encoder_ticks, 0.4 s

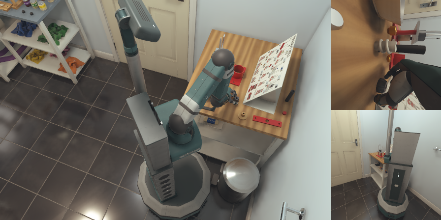R joints -20 43 139 -58 -60, 504 142 776, 66 -31 -69, 43 90 1, 33, tips 15 14 124, 15 80 126, 6 43 74. Torso joints 578. Base. Camera -174 -508 2125, 16 49 -86, 92 -40 -6
1815,2535,3626,1383,1363,33,15,14,124,15,80,126,6,43,74,578,0,0,2048

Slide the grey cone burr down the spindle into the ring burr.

1815,2445,3654,1443,1363,33,15,13,124,15,80,126,6,43,74,578,0,0,2048
